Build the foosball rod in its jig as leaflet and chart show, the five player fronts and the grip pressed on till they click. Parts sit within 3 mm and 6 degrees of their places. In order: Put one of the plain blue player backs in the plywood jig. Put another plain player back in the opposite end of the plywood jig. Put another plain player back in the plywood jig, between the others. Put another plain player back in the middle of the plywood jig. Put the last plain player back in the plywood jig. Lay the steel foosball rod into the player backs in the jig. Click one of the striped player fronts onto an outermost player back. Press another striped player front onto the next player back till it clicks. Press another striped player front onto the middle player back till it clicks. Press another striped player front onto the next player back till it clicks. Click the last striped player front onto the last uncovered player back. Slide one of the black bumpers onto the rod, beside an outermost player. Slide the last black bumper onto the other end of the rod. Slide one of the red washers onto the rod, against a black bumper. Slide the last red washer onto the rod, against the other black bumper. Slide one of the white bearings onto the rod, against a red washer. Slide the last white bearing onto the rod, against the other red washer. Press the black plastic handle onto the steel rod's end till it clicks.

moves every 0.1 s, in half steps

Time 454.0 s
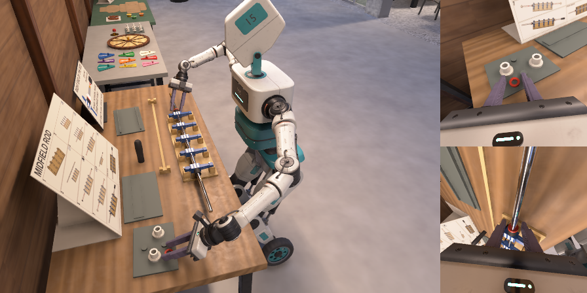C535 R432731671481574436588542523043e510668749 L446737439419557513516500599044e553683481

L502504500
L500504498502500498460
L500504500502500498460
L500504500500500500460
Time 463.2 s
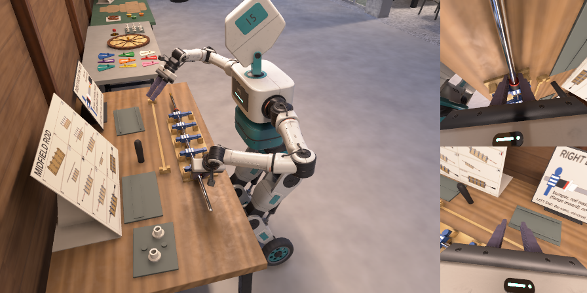C535 R403698649440571462446500584040e479675737 L470731530469580550406479475027e565674480

hold
L500500504
L500500502500500500516
hold
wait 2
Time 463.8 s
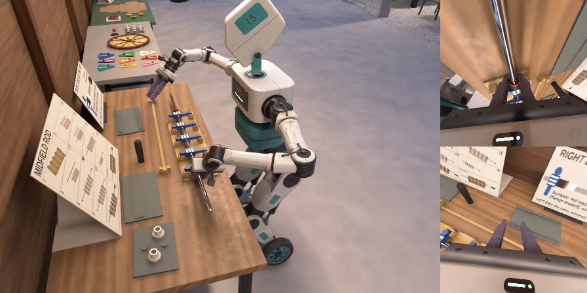C535 R403698649440571462446500584040e479675737 L470731530469581550406479474027e565674480

hold
hold
hold
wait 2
L504480500
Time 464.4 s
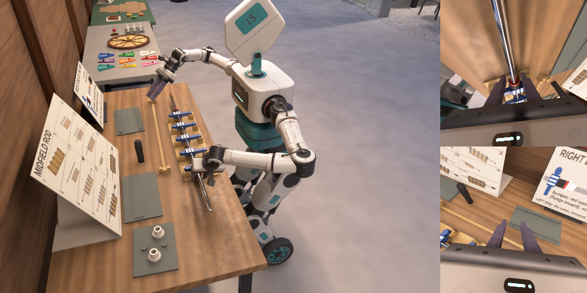C535 R403698649440571462446500584040e479675737 L470731530469580550406479475043e565674480

L510460502
L514444504
L512436504
L510444502
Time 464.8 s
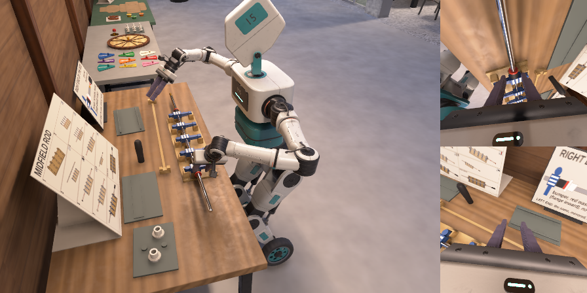C535 R403698649440571462446500584040e479675737 L473720531468580550406479474043e567673481

L510460504
L506478502
hold
hold
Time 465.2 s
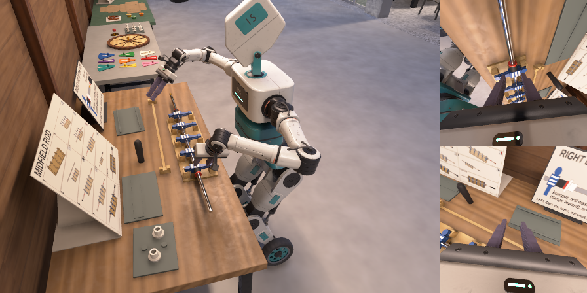C535 R403698649440571462446500584040e479675737 L474714531469581550406479474043e568672481

hold
B500500501
B499500506
B498500517
L500500500 B497500530
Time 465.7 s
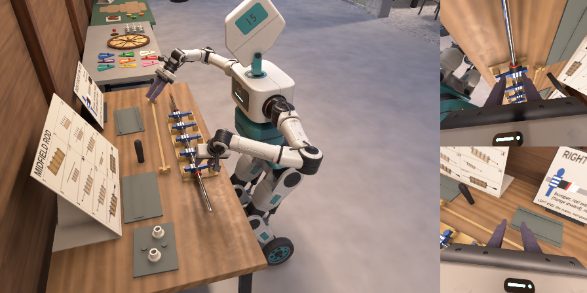C535 R403698646441571460444500583040e477675735 L476714529468581550406479472043e571672481

R500500498 L502500498 B496500541
B495500551
R500500498 B494500560
B493499567
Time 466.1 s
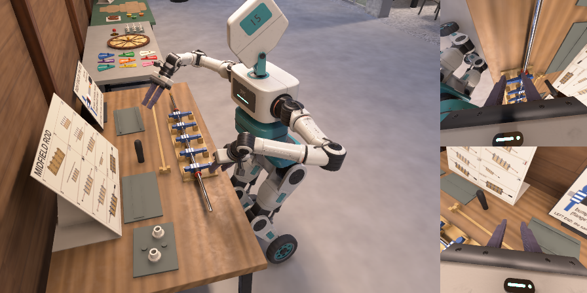C535 R403698623448571452432500573040e462675723 L493714519460580544412479458043e594672486

B493499571
B493499574
B493500575
R501500498 B492500574
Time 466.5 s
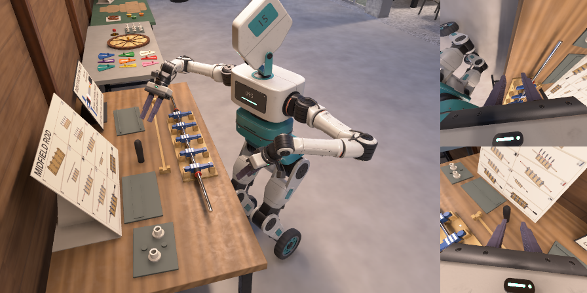C535 R408698590460571441417500556040e443675701 L520714510451580534423479439043e626672500

B493500571
B493499566
R499500502 B494499558
B495500549
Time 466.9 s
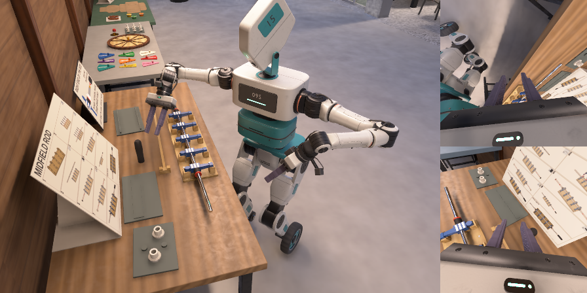C535 R420698563473571435408500538040e432675678 L546714507445580523437479425043e651672519

B496500539
B497500528
R499500502 B499500516
R497500503 L497500500
